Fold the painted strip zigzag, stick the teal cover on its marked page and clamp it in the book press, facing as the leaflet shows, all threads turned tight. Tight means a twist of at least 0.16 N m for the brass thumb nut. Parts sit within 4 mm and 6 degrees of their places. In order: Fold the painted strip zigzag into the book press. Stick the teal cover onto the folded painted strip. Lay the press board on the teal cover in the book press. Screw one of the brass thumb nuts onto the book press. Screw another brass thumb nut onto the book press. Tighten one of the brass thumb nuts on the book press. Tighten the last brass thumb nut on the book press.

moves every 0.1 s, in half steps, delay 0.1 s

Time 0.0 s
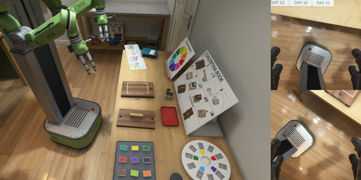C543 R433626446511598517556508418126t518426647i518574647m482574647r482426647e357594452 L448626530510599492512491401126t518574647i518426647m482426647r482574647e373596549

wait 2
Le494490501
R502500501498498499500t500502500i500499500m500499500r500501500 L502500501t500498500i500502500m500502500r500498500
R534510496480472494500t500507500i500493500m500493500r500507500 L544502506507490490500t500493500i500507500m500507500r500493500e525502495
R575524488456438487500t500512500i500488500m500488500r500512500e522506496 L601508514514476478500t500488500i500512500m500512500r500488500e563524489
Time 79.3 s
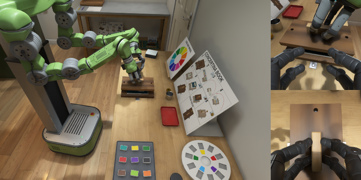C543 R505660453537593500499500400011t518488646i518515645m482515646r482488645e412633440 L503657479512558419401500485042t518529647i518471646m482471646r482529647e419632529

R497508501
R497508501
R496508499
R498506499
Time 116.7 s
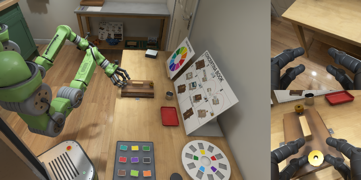C543 R486664452575561475468500405038t518473646i518527647m482526646r482477646e421642394 L430652520566571526537500407042t518529647i518471647m482471646r482529647e356640442

R499482497i500499500r500498501 L531500461495500511500i500504499m500504499r500496499
R504466498501500503500r500497501 L559504426493500522500t500492498i500512497m500512497r500488497
R524462497503498514500 L574506407489498527500t500498500i500502500m500502500r500498500
R547468495507496526500 L576506404488498528500t500501500i500498501m500498501r500502501
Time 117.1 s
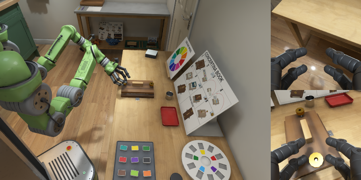C543 R487659452573564476469500405036t518474646i518526647m482526646r482475647e423639395 L440653508556580523538500407028t518523646i518479645m482479645r482521645e361639441

R562482493510494536500 L575506406487498530500t500503501
R571494494511494541500 L575506406487498530500
R573498496512494544500 L575506406488498528500
R573498496513494542500 L575506406488500528500
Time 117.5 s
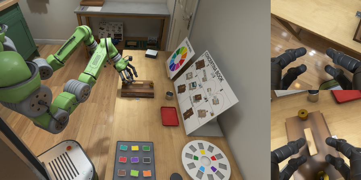C543 R501658452552584483473498404036t518474646i518526647m482526646r482474647e435630397 L455655488537591516539500408035t518526646i518474646m482474646r482526646e374632440

R571498494513494542500 L575506406487500527500
R571500494513494542500 L574506407487498527500
R571502494513492542500 L575508408487498527500
R570502496514492540500 L575506408487500527500
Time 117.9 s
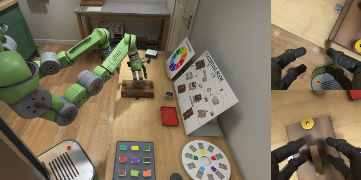C543 R513658451529595491477498403036t518474646i518526647m482526646r482474647e448621398 L469657472520598509540500408035t518526646i518474646m482474646r482526646e386623439

R567500497513494538500 L573506409488500526500
R563500496512496537500 L567506415489498524500
R539498495508496524500 L543502442493498514500
R514496497 L516498477
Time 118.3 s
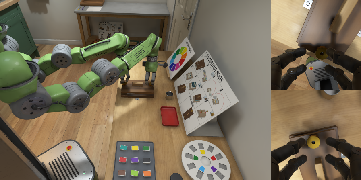C543 R527659451500600499481499402036t518474646i518526647m482526646r482474647e469603400 L484659452499600501541501409035t518526646i518474646m482474646r482526646e409608436

R496498499e508530503 L497498498e514542504
Le511542505
Le514540504
L500500500500500500500
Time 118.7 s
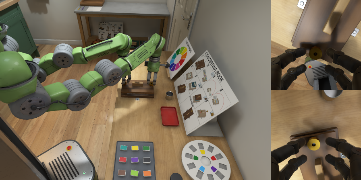C543 R527659451500600500482500402036t518474646i518526647m482526646r482474647e470607400 L484659452500600500541500409035t518526646i518474646m482474646r482526646e409609436

L500500500
hold
hold
hold
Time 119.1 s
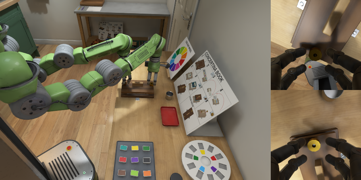C543 R527659451500600500482500402036t518474646i518526647m482526646r482474647e470607400 L484659452500600501541500409035t518526646i518474646m482474646r482526646e409609436

L494498501
R493496500 L493498503
hold
R493498500
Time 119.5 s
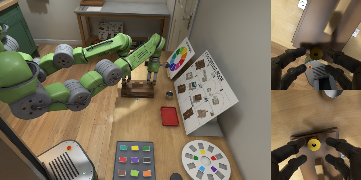C543 R527659451500600500482500402036t518474646i518526647m482526646r482474647e469607400 L484659453500600500541500409035t518526646i518474646m482474646r482526646e409609436

hold
hold
R497512498t500503500i500496500m500497500r500503500 L498512499t500497500i500503500m500503500r500497500
R497526501t500505500i500494500m500496500r500505500 L498526499t500495500i500505500m500504500r500495500
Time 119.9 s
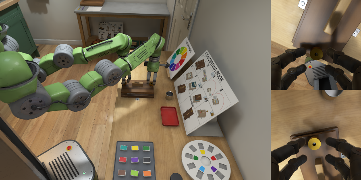C543 R527659451500600500482500402034t518475646i518525647m482525646r482475647e469608400 L484660453500600500541500409034t518525646i518475646m482474646r482525646e409610436

R497532501m500496500r500505500 L498534499m500504500
R497528501t500505500i500494500m500496500r500505500 L498530499t500495500i500505500m500504500r500495500
R496520499t500505500i500494500m500496500r500505500 L498518499t500495500i500505500m500504500r500495500
R495508497t500505500i500494500m500496500r500505500 L496508499t500495500m500504500r500495500
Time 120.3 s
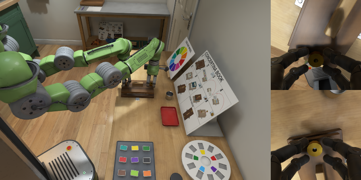C543 R527666452500600500482500402021t518481646i518518647m482520646r482481647e469612400 L484666452500600500541500409022t518518646i518481646m482480646r482519646e409614436

R497500498500502500500t500505500i500494499m500496500r500505500 L496500499500502500500t500495500i500505500m500504500r500495500
R497498498t500499500i500494499m500496500r500505500 Lt500495500i500505500m500504500r500495500
R496498499500502500500t500499500i500494500m500496500r500505500 L497498501500502500500t500495500m500504500r500495500
R496498499501504498500m500496500r500505500 L497500501500504500500t500495500i500505500m500504500r500495500
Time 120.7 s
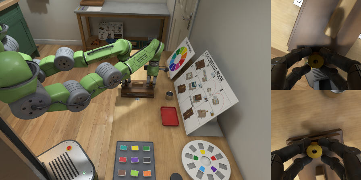C543 R527666451500600500481500402012t519483647i518511646m482516646r482487647e469612400 L484666452500600500540500408011t518513647i518485647m482484646r482514647e409614436

R496496499501506498500i500495500m500496500r500505500 L497498501500506500500t500501500i500499500m500504500r500495500
R496498499500514500500i500501500m500496500r500501500 L496498499500514500500i500499500m500504500r500495500
R496498499500550500500m500496500 L496498499500548500500m500504500r500495500
R496498499500590500500m500496500 L496500499500588500500m500504500r500495500
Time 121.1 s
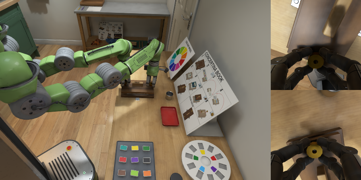C543 R527666452500600500465500406012t518483647i518510647m482511646r482489647e469611400 L484666452500600500525501403013t518514647i518485647m482489646r482509647e409614436

R495498497500612500500m500496500 L497500501498608499500m500504501r500499500
R497496498500616500500m500495500r500499500 L497498501498612499500m500504501
R499498497500616500500m500495500 L498498499500612500500m500505500
R499498497501616498500t500504499i500495498m500497499r500504499 L498498499500612500500t500496499i500506498m500504498r500493497
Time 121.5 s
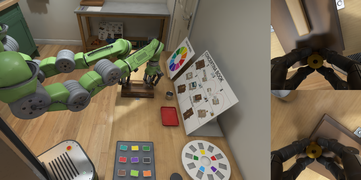C543 R526666452500600500408500462013t519482647i518511647m482506647r482489647e469605400 L484666453500600500448500414014t518514647i518484647m482493647r482508647e409618436

R499498494500616500500t500507497i500489495m500493496r500510496 L498500499500612500500t500492497i500511496m500508495r500487495
R496498495500616500500t500510497i500485494m500488494r500515494 L498498499500612500500t500490496i500515494m500511494r500483493
R497496493500616500500t500508497i500488495m500489494 L498498496500612500500m500511494r500485493
R497496493500616500500i500488495m500489494 L497498498500612500500i500513495
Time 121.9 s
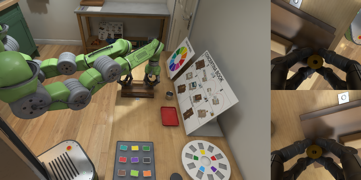C543 R527666452500600501410500543004t519487646i518507646m482505646r482492646e469602400 L484667453500600500402500478006t519510646i518488646m482494646r482506647e410622436

R497496491500616500500t500507497m500488494 L497498498500612500500
R496496492500616500500 L497496498500612500500
R494496491500616500500 L495496497500612500500i500512495
R494496491499616502500 L495498497500612500500
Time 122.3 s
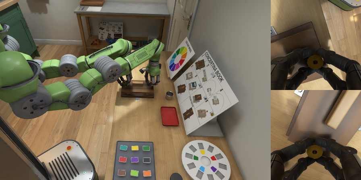C543 R527666453500600501471499596003t519488645i518507646m482506646r482493646e469602400 L484667453500600500417500555005t519509645i518488646m482494646r482505646e411625436

R492496490499616502500 L496498495500612500500
R491496492500616500500 L495496497500612500500
R491496492500616500500i500487494e503554502 L493496496500614500500e502486501
R490496493500616500500r500511495 L493496496500612500500
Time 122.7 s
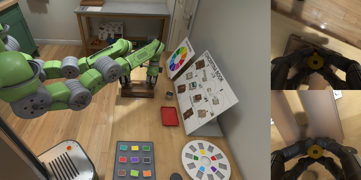C543 R528666452500600501552499585003t519489645i518508646m482506646r482494646e469606400 L484667453500600500483500599005t519509645i518489646m482494646r482506646e411627436

R490496493500616500500 L493498496500612500500
R490496493499616502500e506520506 L492496497500612500500e502490501
R492496494499616502500e507530504 L492496497500612500500e500486500
R492496494500614500500r500511495e504514505 L494498498500612500500e502494501
